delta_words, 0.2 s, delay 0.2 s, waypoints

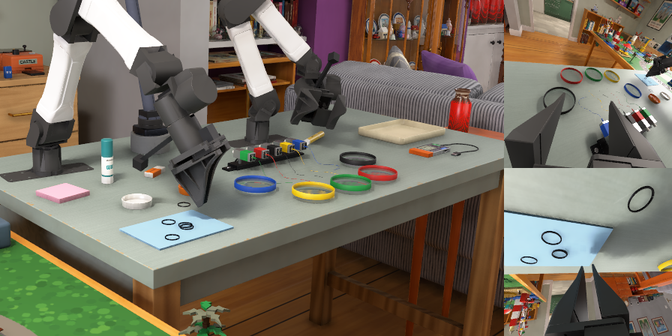R -79 429 1280, 52 84 -18, 34 -1 94, 15. L 211 345 1798, 23 31 -92, -94 -15 -29, 75. Camera 474, 1 27 96, 100 -4 0

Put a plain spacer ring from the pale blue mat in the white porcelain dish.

R left 20 down 10 tipaway 0 L right 0
